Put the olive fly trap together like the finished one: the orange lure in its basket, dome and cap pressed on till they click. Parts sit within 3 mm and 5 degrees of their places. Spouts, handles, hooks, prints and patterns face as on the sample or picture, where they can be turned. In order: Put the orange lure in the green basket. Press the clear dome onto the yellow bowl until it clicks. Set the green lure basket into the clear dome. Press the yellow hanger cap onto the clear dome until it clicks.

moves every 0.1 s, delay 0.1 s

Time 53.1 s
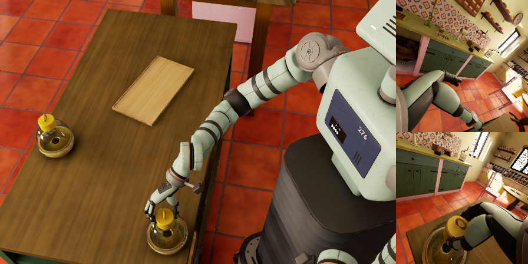C552 R470760378508592462403499476044t516510604i518567605m503566605e524736464 L515713313412528539532472591081t513510603i518411604m503411605e605753328

R501496499501501499500t501539487i499474493m501484496
R501494500t501538489i500476494m501486497
R501493500t501536490i500478495
Rt501534491i500479495m501487497
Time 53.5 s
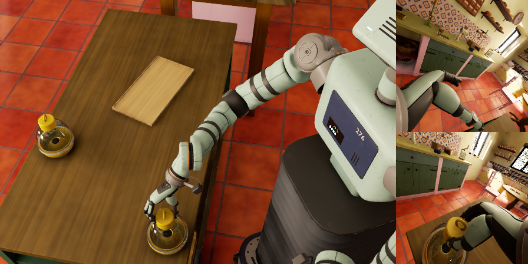C552 R470759377509593463403500477045t515509605i518566605m503566605e523736463 L513714313413528539532472591081t513510603i518411604m503411605e604753328

Rt501532492i499480496
Rt501530493i498481496m500488497
hold
Rt502529493i499482496
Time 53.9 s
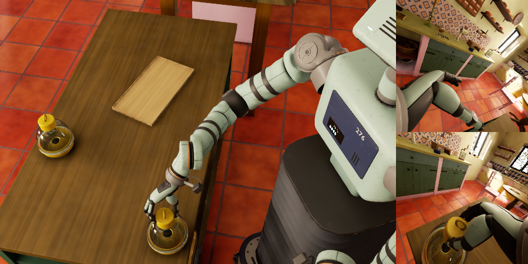C552 R470758377509593463403500477045t515509605i518567605m503566605e523735463 L514713313413528539532472591081t513510603i518411604m503411605e604753328

hold
Rt502531493i500480496
Rt502533492i499479496m501487497
Rt502535491i499478495m501486497
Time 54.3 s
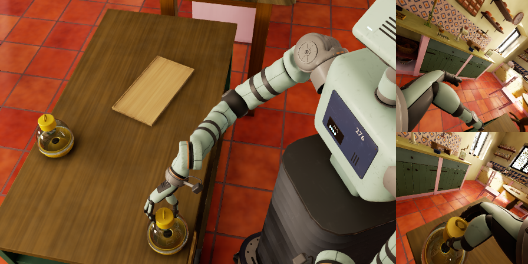C552 R470758377509593463403500477045t515509605i518567605m503566605e523735463 L514713313413528539532472591081t513510603i518411604m503411605e604753328

hold
Rt502533492i499479495m501487497
R501500500t501516498i499490499m501494499
R501502500t500499500i499500500m500500499
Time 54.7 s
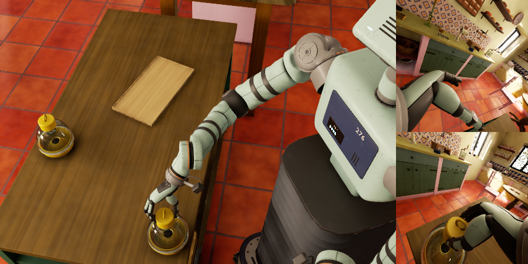C552 R470758377509593463403500477045t515509605i518566605m503566606e523735463 L514713313413528539532472591081t513510603i518411604m503411605e604753328

R501502501i500501500m500501500
Rt500499500i500502500m500502500
R501498501t500499500i500502500m500503500
R500496502t500498500i500503500m500504500
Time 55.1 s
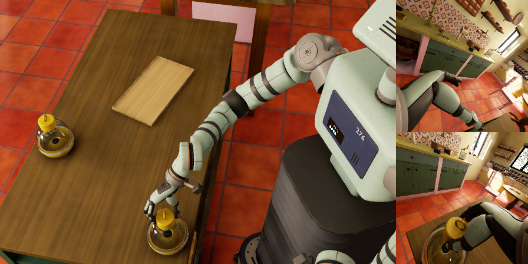C552 R470759377509593463403500477050t515506605i518569605m503568605e523736463 L514713313413528539532472591081t513510603i518411604m503411605e604753328

R500490504t499493500i500508500m500508500
R499483507t498490500i500513500m500513500
R500474512t498491500i500512500e492491509
R503465517m501508500e491489514
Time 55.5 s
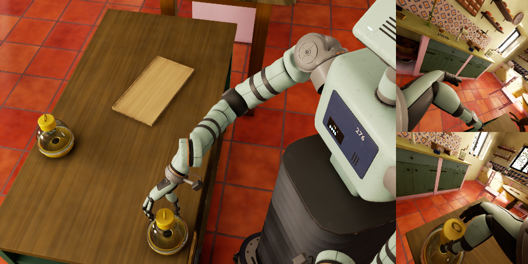C552 R470755379509593463403500477063t514500605i518576606m503575606e523735464 L514713313413528539532472591081t513510603i518411604m503411605e604753328

R512465522
R522471527
R526479526t500501500
R525487521
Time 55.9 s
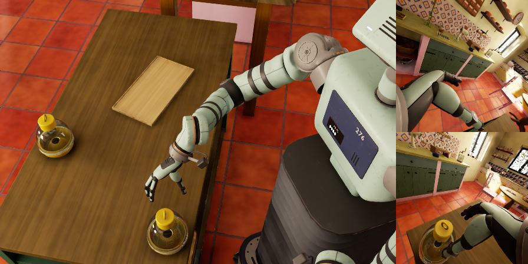C552 R474741388508592463403500477076t513495605i518583606m504583606e521732472 L514714313413528539532472591081t513510603i518411604m503411605e605753328

R519494514
R510497507
R504498502
hold
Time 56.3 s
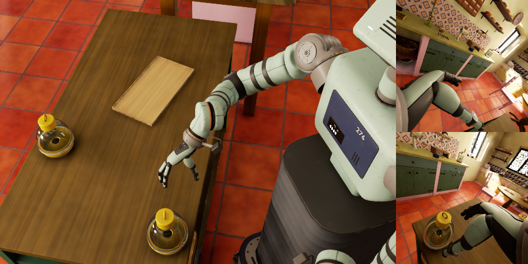C552 R482738395509592463403500477075t513496605i518583606m504583606e524732479 L514713313413528539532472591081t513510603i518411604m503411605e604753328

hold
hold
hold
hold
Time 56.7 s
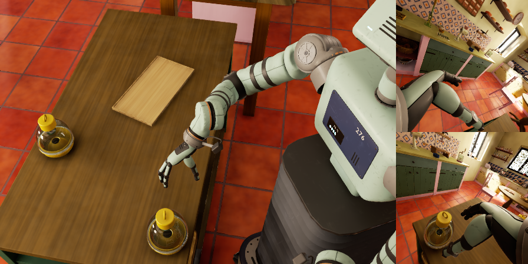C552 R482738395509593463403500477075t513496605i518583606m504583606e524732479 L514713313413528539532472591081t513510603i518411604m503411605e604753328

hold
hold
hold
hold
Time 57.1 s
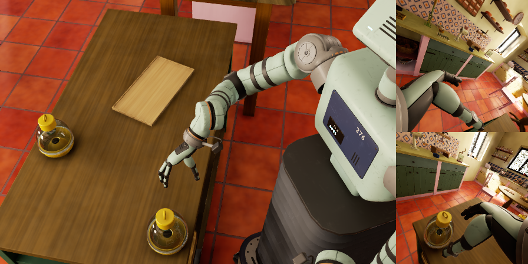C552 R482738395509593463403500477075t513496605i518583606m504583606e524732479 L514713313413528539532472591081t513510603i518411604m503411605e604753328

done
